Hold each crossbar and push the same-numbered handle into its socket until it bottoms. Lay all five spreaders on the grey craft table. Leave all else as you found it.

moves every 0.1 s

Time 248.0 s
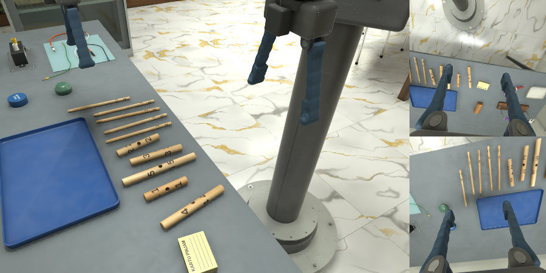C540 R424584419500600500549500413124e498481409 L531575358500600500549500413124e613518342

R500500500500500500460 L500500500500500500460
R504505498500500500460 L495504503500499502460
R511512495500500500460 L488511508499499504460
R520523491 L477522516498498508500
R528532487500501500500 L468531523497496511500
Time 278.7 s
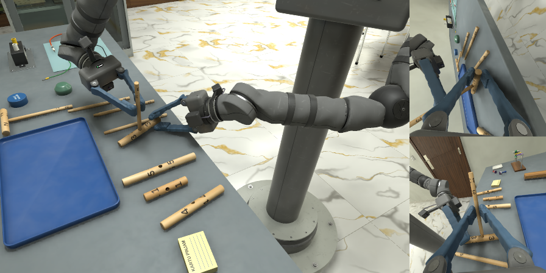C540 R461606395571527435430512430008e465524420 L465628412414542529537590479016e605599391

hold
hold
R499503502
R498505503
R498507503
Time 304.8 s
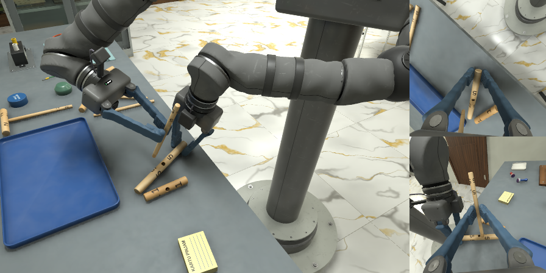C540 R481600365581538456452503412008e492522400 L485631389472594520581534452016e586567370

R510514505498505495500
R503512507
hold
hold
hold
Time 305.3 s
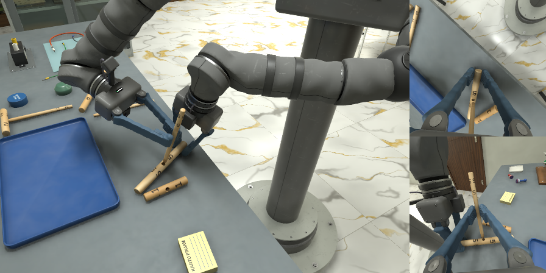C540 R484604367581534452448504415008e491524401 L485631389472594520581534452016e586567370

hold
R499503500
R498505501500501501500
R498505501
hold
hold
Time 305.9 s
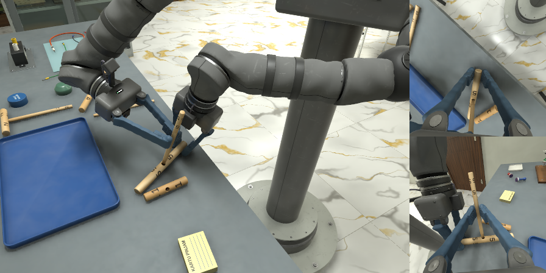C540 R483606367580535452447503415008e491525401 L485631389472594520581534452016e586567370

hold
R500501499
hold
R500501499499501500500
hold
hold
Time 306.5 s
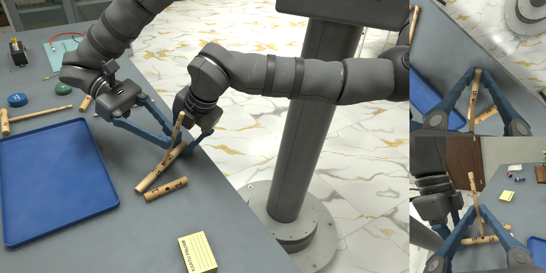C540 R483606367580534451447502415008e491526401 L485631389472594520581534452016e586567370

hold
R499501500501499500500
R499502501
R498505501
R498507501
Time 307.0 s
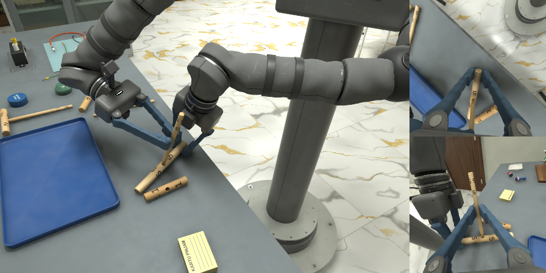C540 R483607367580535452447503415008e491526401 L485631389472594520581534452016e586567370

hold
hold
R500502501
hold
hold
R500503501
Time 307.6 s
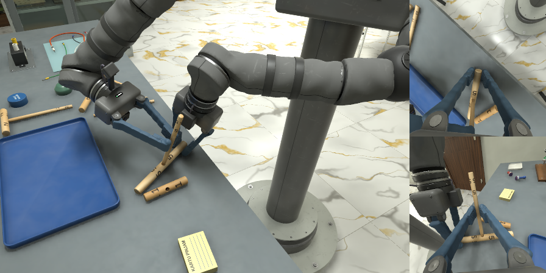C540 R483608367580535451447503415008e491527401 L485631389472594520581534452016e586567370

R499505501
R498506502
R498508502
R498509503499500500500
R497509504
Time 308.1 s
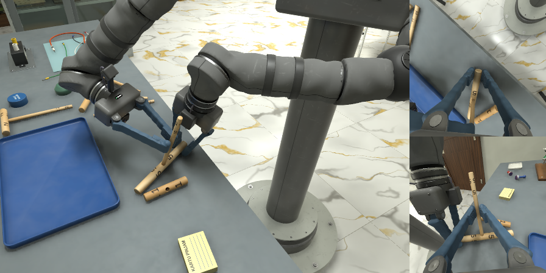C540 R482609367580534451447503415008e490529401 L485631389472594520581534452016e586567370

R498507503
hold
hold
R499503502
R500500501 L500500500
R500498501 L500498500
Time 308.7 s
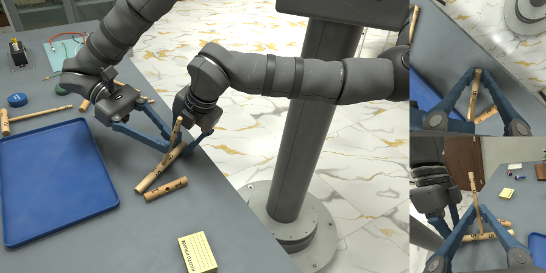C540 R482609367580534451447503415008e489529402 L485631389472594520581534452016e586567370

R500495501 L500497500
R500493500 L501495499
R500493500 L501495499500500500511
hold
L500499500
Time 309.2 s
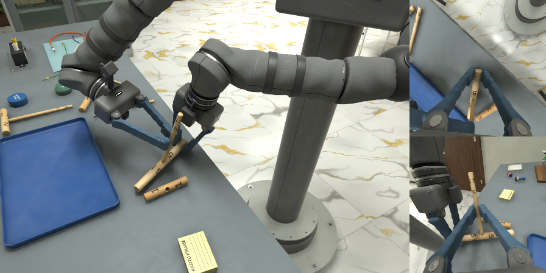C540 R482607368580534451447502415008e490527401 L485629389472594520580534451016e587567369

hold
hold
hold
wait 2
L504490501
R500498500 L510480501
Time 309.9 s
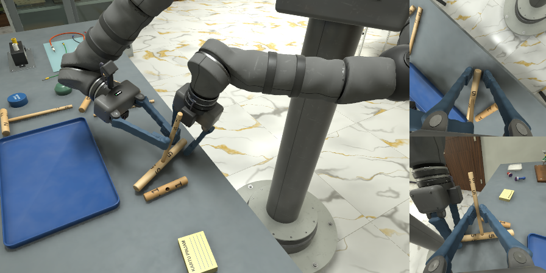C540 R482607368580534451447503415008e490527401 L485629389472594520581534452027e587566369

R500489500500499501500 L519469498500502499500
R500479499501496503500 L528466493498504498500
R499479498503489508500 L539469485497508497500
R499485496504482514500e513482494 L547475476495512496500
R499495496505476518500e516489493 L549482465493516495500
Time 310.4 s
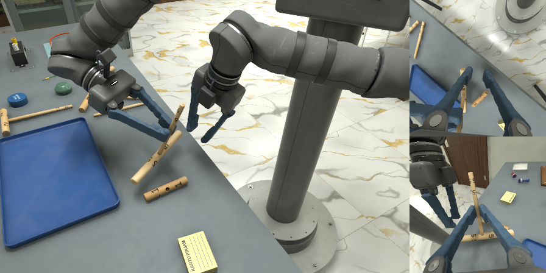C540 R482601367582542461456501410008e493521400 L498616385475595519577531444027e596560358

R498500495506474520500 L544488456492519494500
R498503495505474521500 L528496447491519494500
R497504493504474521500 L512505441491519495500
R496505492502473521500 L498510442492516496500
R495506490501473521500 L492512447493514497500
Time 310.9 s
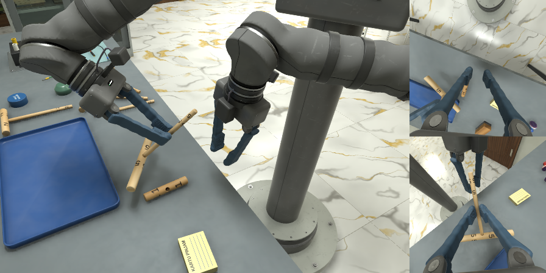C540 R481601365575566492491499400008e502520396 L509614366485598512562519424027e602555353

R494508488498473522500 L491510459494510498500
R494509486496474522500e528501492 L493508470495507499500
R493510483494473521500 L496504483497504500500
R492511480493474521500
R491514476492473520500
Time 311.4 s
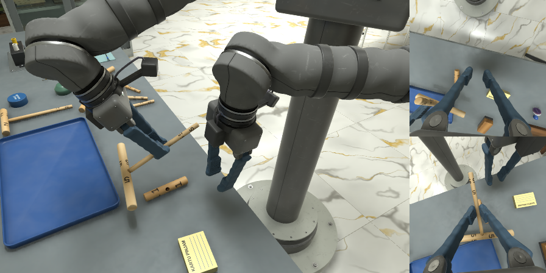C540 R478606358545588516536499407008e513521393 L507618351489599508552512416027e597554355

R490517472490474519500
R489520467488473518500e523508496
R488522463486473518500e518503497
R488525458485474517500e512504498
R487528455484475515500e506510499
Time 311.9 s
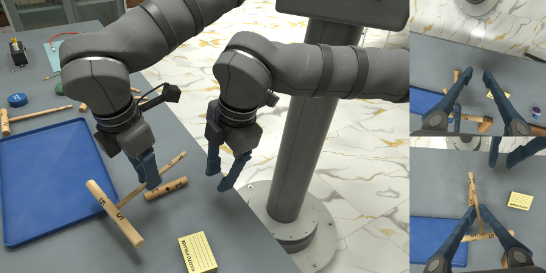C540 R473614344514598512570499429008e521524391 L507617351489599507552512416027e597554355

R488531458485478512500e501517500
R490532465488482510500e498520501
R494531478492489506500
R497529490
R499524498
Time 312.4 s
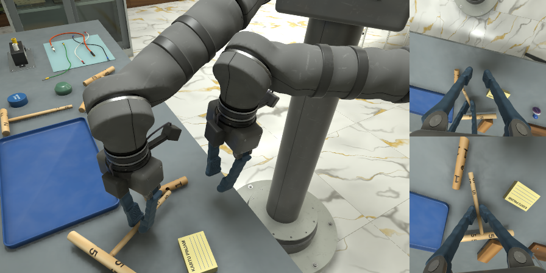C540 R470627330500600498585499448008e519533392 L507617351489599507552512416027e597554355

R499518500
R499510500
R499505500499500500511
hold
hold
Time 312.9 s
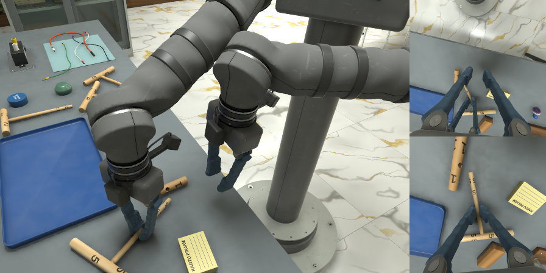C540 R469632330500600497585499448008e518536393 L507617351489599507552512416027e597554355

hold
hold
hold
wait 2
R499491501
R498479504
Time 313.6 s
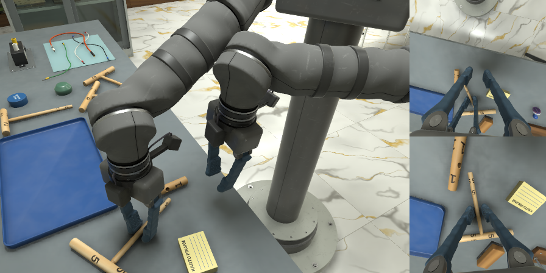C540 R469631330500600497585499448019e519535392 L507617351489599507552512416027e597554355

R494471515500503500500e513465495
R491472531501505500500e512451496 L499500501
R487482549501508500500e508447499 L492501504
R486491560501509499500e506453501 L483503508
R485498566502510499500e503463503 L472504514
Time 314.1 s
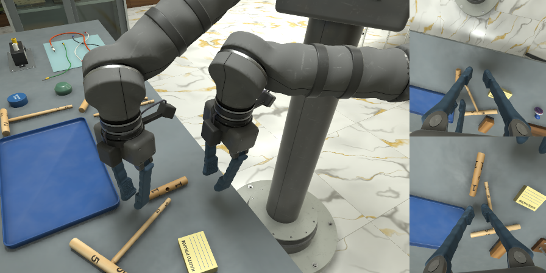C540 R465622344499600496581499441019e523517391 L504618352489599508552512416027e594554356

R483500568502510499500 L465505517
R482500568502511500500 L462505519
R482499568501511500500 L464505518
R482499567501511500500e486481505 L471504514
R481499567501510499500e480482507 L479503510
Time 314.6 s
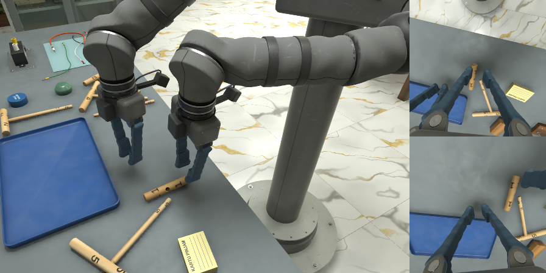C540 R457622373499600497571499429019e522506393 L489620359489599508552512416027e578552368

R481500567502510499500e476484508 L488502505
R482500567502510499500e474486509
R482499567501511500500e472487510
R482499567501511500500e469489511
R482499567501511500500e466490513
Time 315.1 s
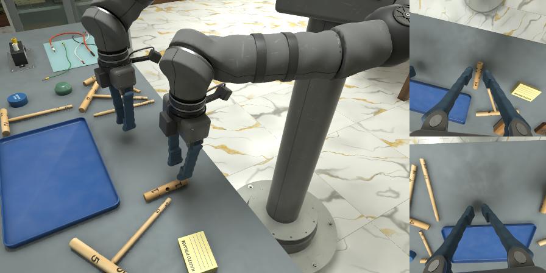C540 R450621400500600498560499420019e509499397 L486620361489599507552512416027e575551371

R482500565501510500500
R484500562501509499500e471504510
R485500556501509500500
R488500544501507500500
R491500531501505500500
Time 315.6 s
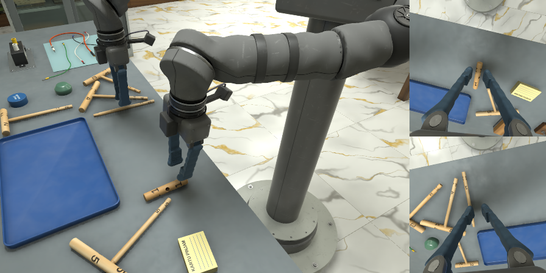C540 R442621428500600499547499412019e496499402 L486621361489599507552512416027e576551371

R495500518
hold
hold
hold
hold
R501510500500501500500 L500510501
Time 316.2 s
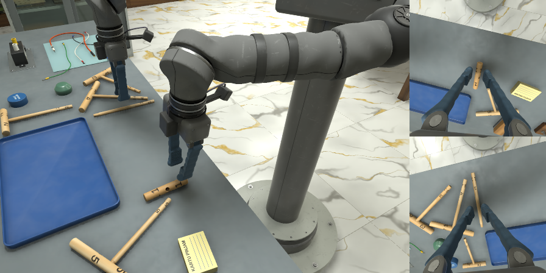C540 R441621433500600500545500411019e493499403 L486621361489599507552512416027e576551371

R501519500e500521494 L501519501
R501526500e503531491 L501526501
R500525499 L500525500
R500521499500500501500 L500521501
R500516500e503520495 L500516501
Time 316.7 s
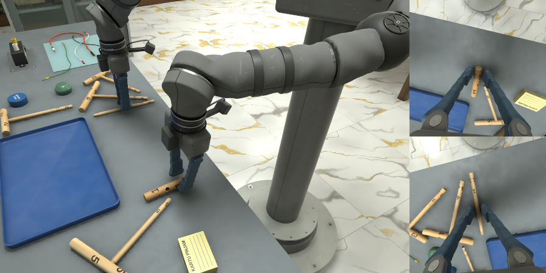C540 R441631433500600500544500410019e494509401 L487630361489599508552512416027e575555374

Re504514496 L500509500
R500504500
hold
R500503500500500500490 L500502500500500500473
R500503500500500500490
R500503500500500500490
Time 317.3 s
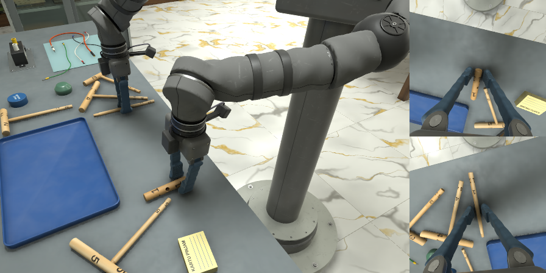C540 R441632433500600500544500410019e495512400 L487631361489599507552512416027e574555375

hold
hold
R500502500500500500491 L500502500
hold
hold
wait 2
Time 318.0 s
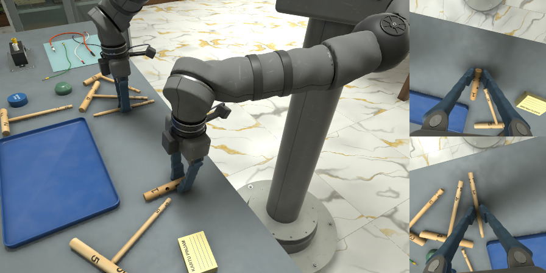C540 R441632433500600500544500410008e495513400 L487632361489599507552512416016e574555375

L500490500
L500478500499502499500
L500471498496508498500
L501473496493515496500
L502482494490522495500
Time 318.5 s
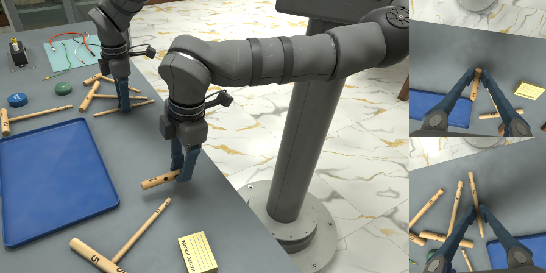C540 R441632433500600500544500410008e495513400 L487623360492600503543506410016e574552373

L503490494487526494500
L503496493486528493500
L502499493485529493500
L502499492485529495500
L502499493485529496500
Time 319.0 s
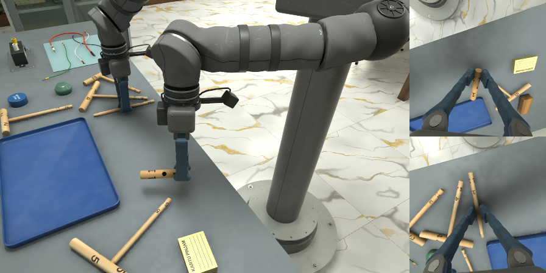C540 R441632433500600500544500410008e495513400 L488621357498599483501483401016e572550375

L502500492485529498500
L501500493485529499500e515503483
L501500493485529501500
R500500501 L501499493485529502500
R500490501 L500499493486529504500
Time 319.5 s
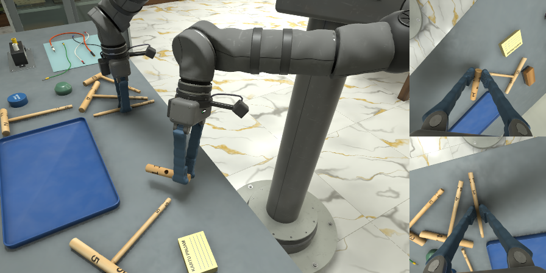C540 R441632433500600500544500410008e495513400 L488621354486592464460462417016e579552368

R501478499500500499500 L500499493486528505500
R508464491501502496500 L500498493486529506500
R517458482502504491500 L500498494487529507500
R527456470503507485500e519469499 L500499495488529509500
R536458462503509480500e517472501 L500499495489529510500
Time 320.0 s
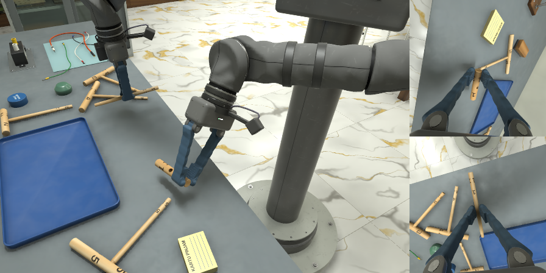C540 R447617426511599501539497408008e501503399 L488620351460581458435442450016e593554358

R541460457503511478500e513476502 L499499496490529512500
R543462455503512476500e508480504 L499498496490529512500
R545465453503512475500e501483505 L500498496491529513500
R546469451502512474500e495486507 L500498497492530514500
R547473448500512473500e490490507 L500498497495530515500
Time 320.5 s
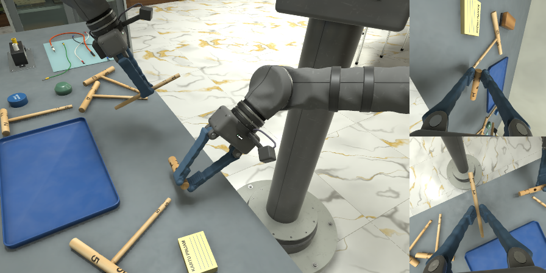C540 R467601406544590501521491403008e505494400 L488619349430566471434426490016e610556349

R548477447499513473500e491500503 L500498497496530515500
R548483445498513472500e493511499 L500497497497530516500
R549489445497514472500e496522494 L501498497498530516500
R549495444495514472500e498530491 L501498497499529516500
R549500444494514473500e499534491 L501499496500528515500
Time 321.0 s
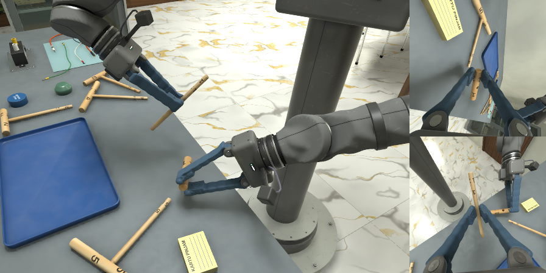C540 R488596383574566487497485401008e504499399 L488619349412546505455413519016e621552344

R547505444493514473500 L502502496500524513500
R545509446493513474500e498538493 L502507497500520511500
R537512452493512478500e501541493 L501514499500512507500
R528514459494510483500 L500520500
R513516469496507489500 L500521500
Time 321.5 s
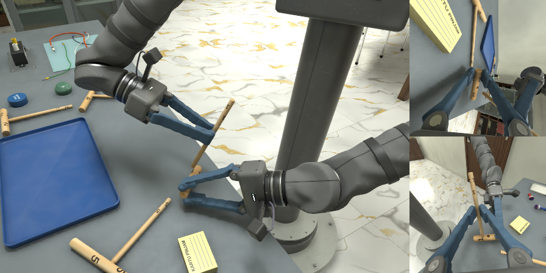C540 R504599363587539471477481405008e504515396 L489623348410535525471408527016e616553346

R501516479 L500517500500500500500
R496511489 L500510500
hold
hold
hold
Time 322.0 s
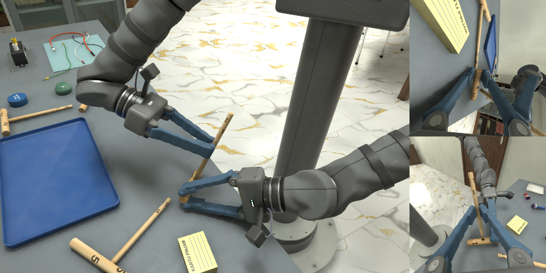C540 R504603358588534467472481406008e503522396 L489627348410535525472408526016e614556348

hold
R497502500500500498500
R494503500500501496500
R494503500
hold
hold
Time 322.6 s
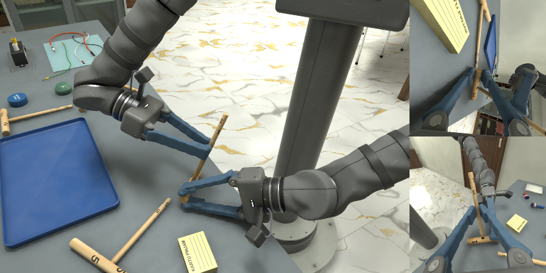C540 R502604358589531467471482406008e500524397 L489627348410535525472408526016e614556348

hold
R500501500
R500503500500499500500
R499505499
R498507499
R498505499
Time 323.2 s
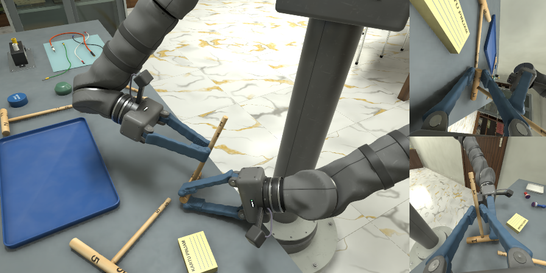C540 R502605358589531467472482406008e499526397 L489627348410535525471408526016e614556348

hold
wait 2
R498503500
R497505500
R496507500
R496507500
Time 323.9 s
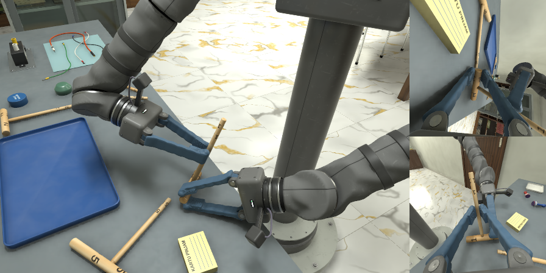C540 R501607357590530467471482406008e498528397 L489627348410535525471408526016e614557348

R496509501e501512500
R496509501e502514500
R497509501499500501500
hold
hold
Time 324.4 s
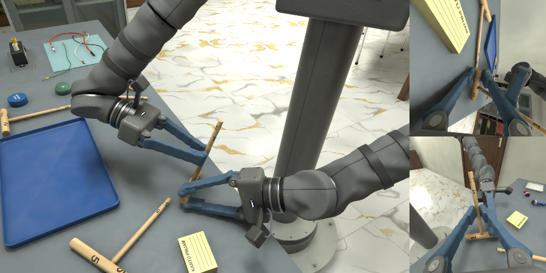C540 R500608358590530467471482406008e499531397 L489627348410535525471408526016e614557348

hold
R499503500
R500500501 L501500500
R500498501 L501498500
R501495500 L501496500
R501494500 L500495500
R500493500 L500494500500500500511
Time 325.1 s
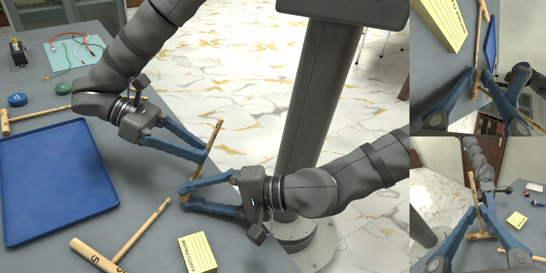C540 R501607358589530467471481406008e499529397 L489626348410535525472408527016e615556347

hold
hold
hold
hold
hold
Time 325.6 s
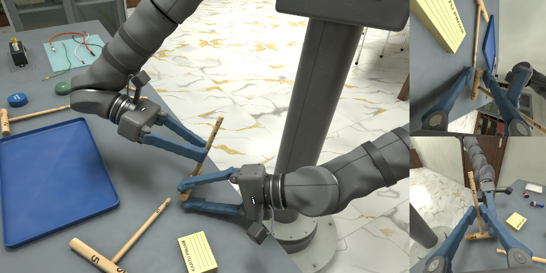C540 R500606358589530467472481406008e499528397 L489625348410535525471408527027e615555347

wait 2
L507496494
R500498500 L515490487500500500523
R500489501 L524481481
R497481504501499502500 L527472482
R486485518504499509500 L526463485
